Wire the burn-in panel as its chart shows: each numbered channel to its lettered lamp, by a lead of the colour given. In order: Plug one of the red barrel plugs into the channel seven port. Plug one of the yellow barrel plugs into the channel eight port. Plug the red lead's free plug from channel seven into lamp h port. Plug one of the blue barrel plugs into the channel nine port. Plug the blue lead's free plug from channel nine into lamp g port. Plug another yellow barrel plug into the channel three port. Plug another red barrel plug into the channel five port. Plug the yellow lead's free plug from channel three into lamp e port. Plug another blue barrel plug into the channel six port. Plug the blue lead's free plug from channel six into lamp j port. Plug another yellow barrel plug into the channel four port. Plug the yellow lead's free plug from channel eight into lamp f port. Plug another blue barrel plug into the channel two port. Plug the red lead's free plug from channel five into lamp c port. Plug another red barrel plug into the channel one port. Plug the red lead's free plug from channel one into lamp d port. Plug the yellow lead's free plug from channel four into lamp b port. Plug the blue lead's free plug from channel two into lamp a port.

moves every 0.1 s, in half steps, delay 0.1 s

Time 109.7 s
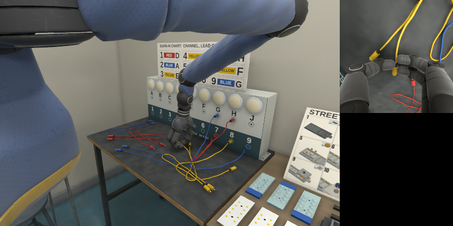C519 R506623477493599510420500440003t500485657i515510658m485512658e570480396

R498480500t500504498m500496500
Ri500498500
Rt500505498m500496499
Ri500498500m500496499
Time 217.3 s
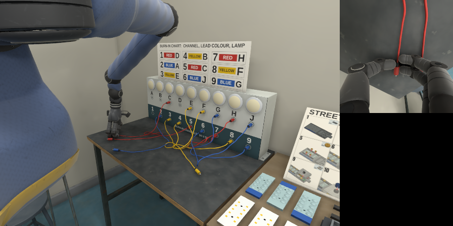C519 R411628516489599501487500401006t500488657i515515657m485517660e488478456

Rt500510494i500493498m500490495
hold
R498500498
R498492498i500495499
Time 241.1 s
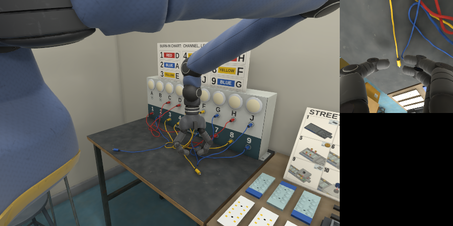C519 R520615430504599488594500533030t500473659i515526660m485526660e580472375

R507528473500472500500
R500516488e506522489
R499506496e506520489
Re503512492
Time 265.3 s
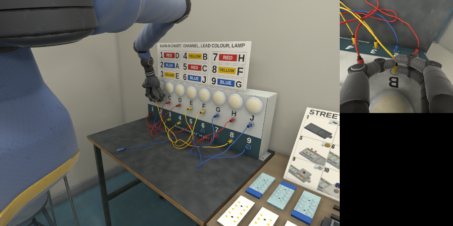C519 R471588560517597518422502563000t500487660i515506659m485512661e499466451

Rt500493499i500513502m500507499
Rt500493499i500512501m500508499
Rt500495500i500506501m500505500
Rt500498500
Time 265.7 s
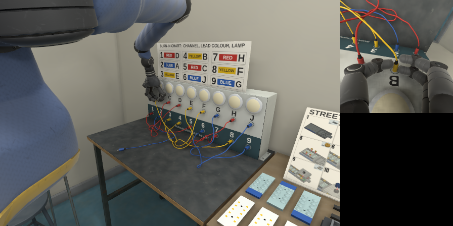C519 R472588561517597518422502563016t500480658i515518660m485518660e499466451

hold
R488496486t500494500i500506500m500507500
R469492468
R449484446500490500500
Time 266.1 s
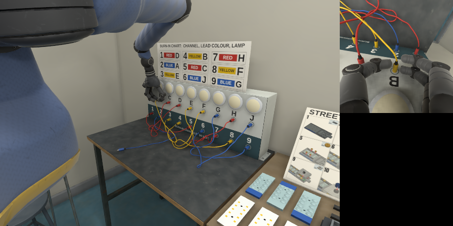C519 R470588559517597518422502563023t500476658i515522660m485522660e501465451

R432478426500470500500e532464482
R433486414498448502500i500501500e543462475
R438506409495430503500e550474473
R450526409493420503500
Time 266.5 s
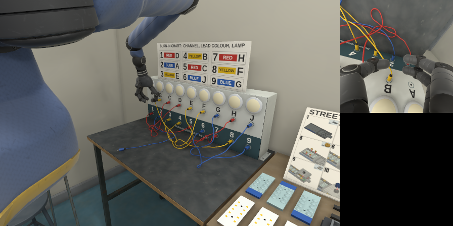C519 R457585543512597522408502539030t500473658i515525660m485526660e510456445

R460534409493416503500
R466536410493414503500e548496474
R472536411494412501500e537492478
R475534414492410501500e528494483
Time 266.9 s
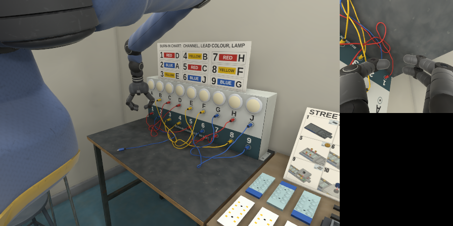C519 R448593524498598521403503478030t500473658i515525660m485526660e520453439

R475536416492410501500e521498488
R477536416494412499500e518508491
R479536417494412499500e520524493
R477538414494412497500e513524498
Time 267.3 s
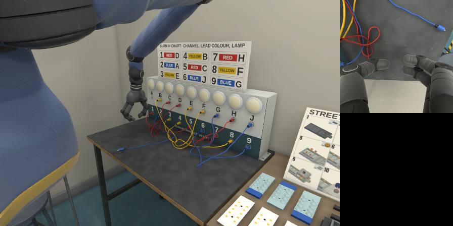C519 R443602504487599511444502417030t500473658i515525660m485526660e524454437

R474540412496414497500e510536502
R472542409496418497500e503538507
R473546405497424495500e501542508
R474542412499436496500e501546508
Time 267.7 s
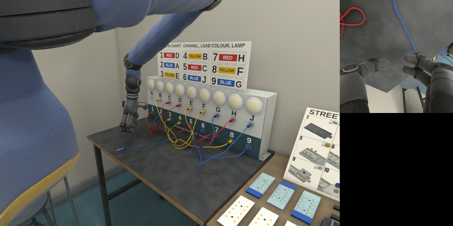C519 R438612484487599501502501400030t500473658i515525660m485526660e525460438

R477540427498454498500
R485528450498472500500
R489518472498488500500
R494506487
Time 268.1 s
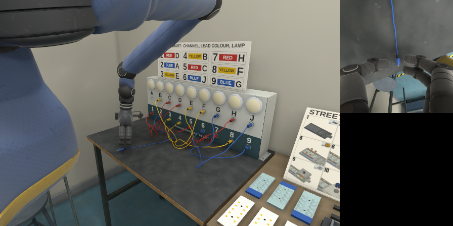C519 R435618473488599497526500403030t500473658i515525660m485526660e524466439

hold
R498498498
hold
hold
R500510502500490500500t500505500i500495500m500495500
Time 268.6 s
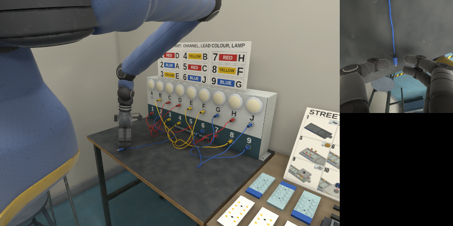C519 R434619472488599497526500403030t500473658i515525660m485526660e524466440

R499522506500480500500
R499528508500476498500t500505500i500495500e492534509
R499528508500478498500i500497500m500496500e501548504
R499528504500486500500t500499500m500499500e508544499
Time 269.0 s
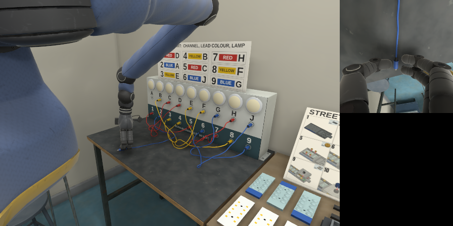C519 R435625474489599495541500409020t500478658i515520660m485521660e522472441

R500526500t500503498i500496498m500496498e500532502
R498518498t500499500i500499500m500499500
R496510499t500504498i500497499m500496499
R496508499t500506497i500495499m500495498
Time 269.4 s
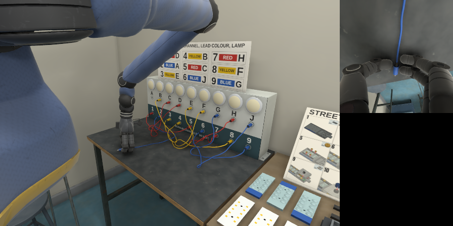C519 R435629473489599494543500410016t500479657i515518657m485518659e522476441

Rt500506498i500495500m500495498
Rt500508497i500493499m500493497
Rt500506498i500493500m500494498
R498504502t500506497i500493500m500494498
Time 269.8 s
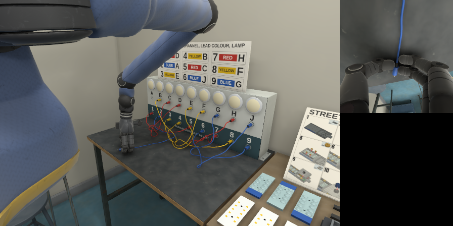C519 R435629473490599494543499410005t500486655i515513655m485514657e522476442

R498502502t500506497i500494500m500494498
R498496500t500507497i500494500m500493498
R498488500t500508497
R498476500t500507497i500496500m500493499
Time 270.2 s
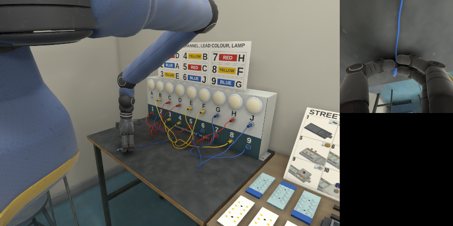C519 R435628474489599495543500410002t500486656i515509656m485513657e522476441

R496466499t500504498i500499501m500495500
R496466497t500503499i500499501m500496500
R496470497
R498480500t500504498m500495499
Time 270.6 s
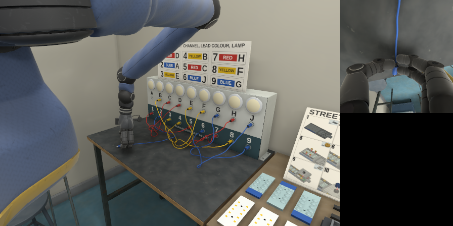C519 R435622473489599495543500410002t500486658i515509658m485512659e524471440

Rt500505498i500498500
hold
hold
Ri500497499m500495498
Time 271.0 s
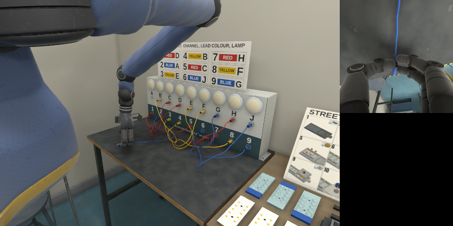C519 R435621474489599495543500410002t500486659i515509659m485512660e524471440

hold
R496488509
R496472530
R496452556e485468505
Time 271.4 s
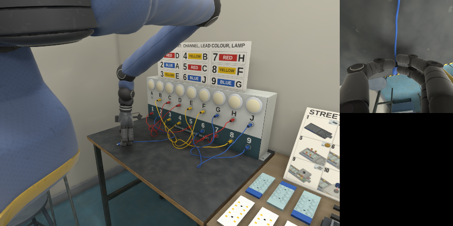C519 R435617478489599495543500410001t500486659i515508659m485512660e523469440

R496432577e476456508
R495420591500506500500e474456507
R494418597500518500500e474462507
R495426595500540498500
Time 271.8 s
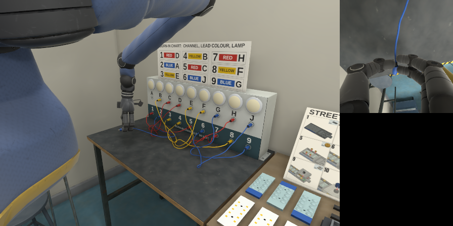C519 R434603495489599495537500407001t500486659i515508659m485512660e518460442

R493436590502564498500
R491452582502578500500t500507496i500497498m500494497
R490462577502584500500t500508495i500496498m500493497
R490470575502588498500t500509495i500495498m500492497e481526515
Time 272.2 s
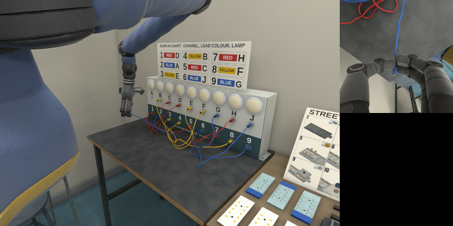C519 R433592514487599502484500401001t500486659i515508659m485512660e516461443

R486478573502590498500t500510494i500494497m500491496e474526518
R485482572502590498500t500511493i500493496m500490495e468532520
R485486572502590498500t500512493m500489495e463536522
R488492573504590499500e452536526
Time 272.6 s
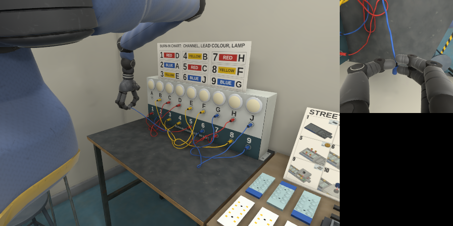C519 R430588530491599509426500433000t500487659i515506658m485512660e509467447

R492492574504590499500e446536527
R497492573502590498500m500488495e436534529
R505492574502590498500e427530529
R519494573503588496500e422510526
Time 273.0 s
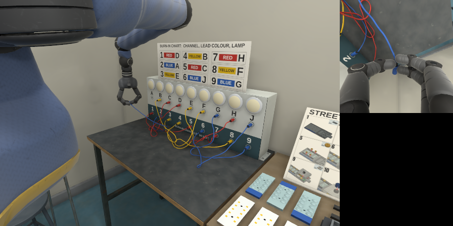C519 R431587547499599512400500495000t500487659i515506658m485512660e497473453

R536498570503588496500e423500522
R552494571503584496500e419504522
R564494571502578498500e417522521
R563496567502560498500e415522519
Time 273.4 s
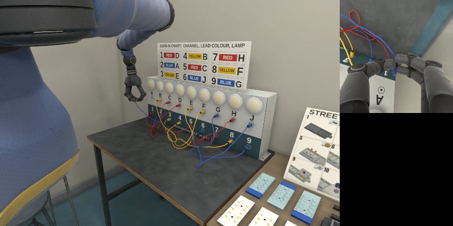C519 R443587564508599509419501559000t500487659i515506658m485512660e480474457

R555498555502532498500e426518515
R537494539503510496500e439522511
R521494520
R509496508
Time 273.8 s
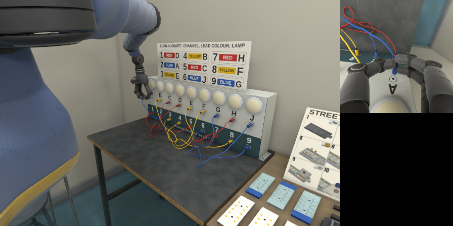C519 R451587571509599509425501566000t500487659i515506658m485512660e470476459

R502496500502500498500t500509494i500496498m500491496
Rt500506497i500499500m500493498
R498498498
Rt500506496
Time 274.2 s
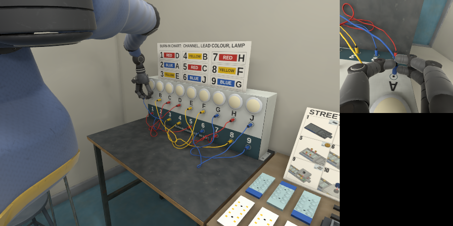C519 R451587572510599510425501566000t500487660i515506659m485512661e470476459

Rt500507496i500498499m500493497
hold
hold
R499498494
hold
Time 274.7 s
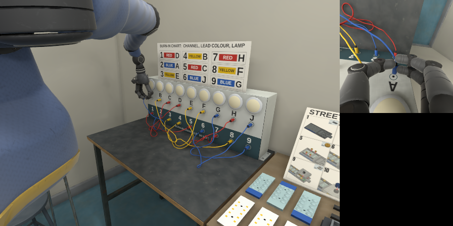C519 R451587572510599510425501566000t500487660i515506659m485512661e470476459

hold
hold
R502498498500498498500
R508500501503496496500
R509502504
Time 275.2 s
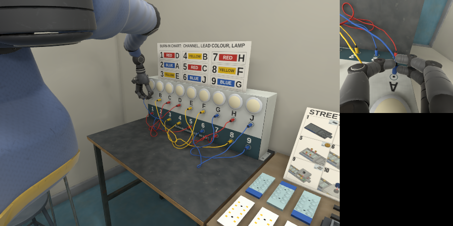C519 R452587572511599510425501566000t500487660i515506659m485512661e471476459

R509502506
R509500508
R509496508
R509496508
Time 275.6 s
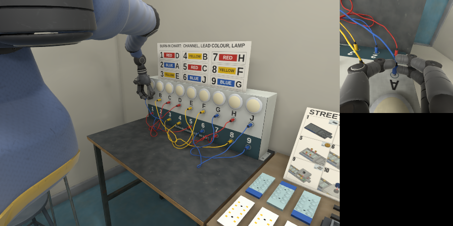C519 R454588574511599511424501565000t500487660i515506659m485512661e468478460

R513496508t500508495i500497498m500492496
R511498506t500509494i500496497m500491495
Rt500511493i500495497m500490495
R506500499t500512493i500494497m500489495
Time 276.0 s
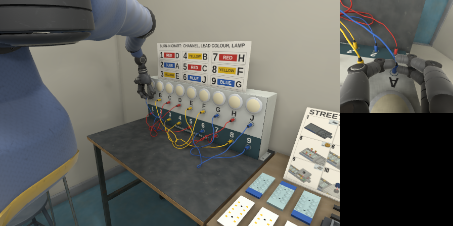C519 R455588575511599511424501565000t500487660i515506659m485511661e466480460

R503500494t500513492i500493497m500488494
Ri500493496
R503498496t500513491
hold
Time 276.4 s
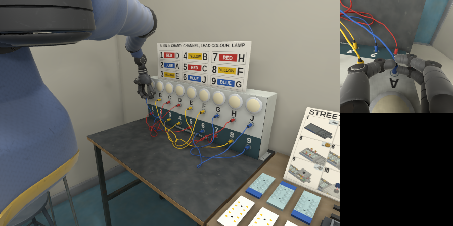C519 R455588575511599511424501565000t500487660i515505659m485512661e468479460

hold
R503500494505496493500
R501502492513494486500
R503500494510496490500
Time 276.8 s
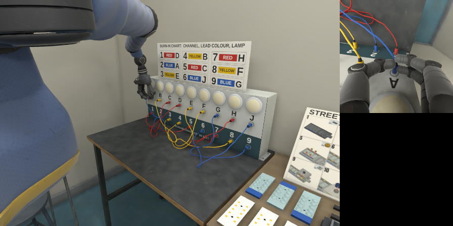C519 R455588575514598514423502564000t500487659i515505659m485512661e473476459

hold
R502496500
R504496503
R509496506
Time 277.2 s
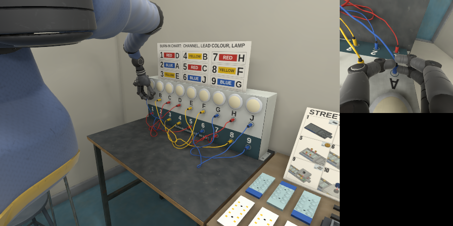C519 R455589575517597517422502563000t500487659i515505658m485512661e473476459

R513496508
R513496508
hold
R502496498
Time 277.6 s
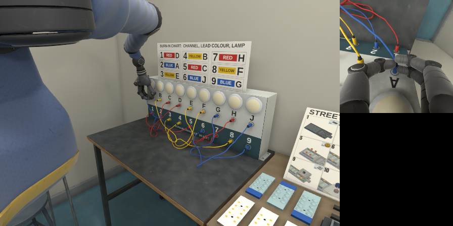C519 R456589576517597517422502563000t500487659i515505658m485512661e472477459

R499494494
hold
hold
Rt500513492
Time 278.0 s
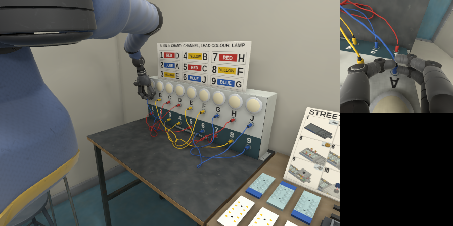C519 R456589576517597517422502563000t500487659i515505658m485512661e473476459

Rt500508494i500498498m500492495
R499496496t500499498i500507501m500500498
Rt500493500i500513501m500506499
Rt500492500i500513501m500507499
Rt500493500i500510501m500507500
